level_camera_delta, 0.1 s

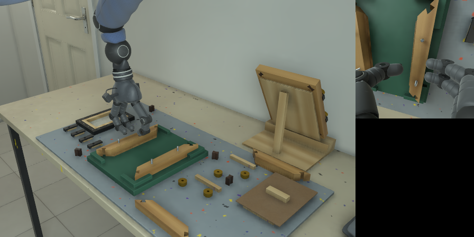R -146 547 1007, 13 98 -13, -71 18 68, 42, tips 0 -34 158, 15 30 160, -15 31 160. Base. Camera 614, -1 44 90, 100 1 0

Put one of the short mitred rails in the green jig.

R513482456502479502502t500500500i500501500m500501500 B500500500
